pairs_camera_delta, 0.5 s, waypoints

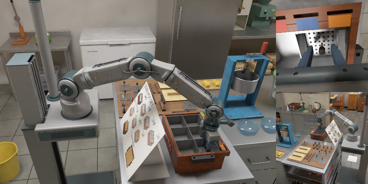R 319 259 1063, -1 85 52, 13 52 -84, 42. Base. Camera 859, 1 -85 -52

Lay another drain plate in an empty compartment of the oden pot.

position x=+1 y=-39 z=-12 rotation rx=-0.3 ry=+0.2 rz=-0.3 | base forward=+0 left=+0 turn_left=+0.0
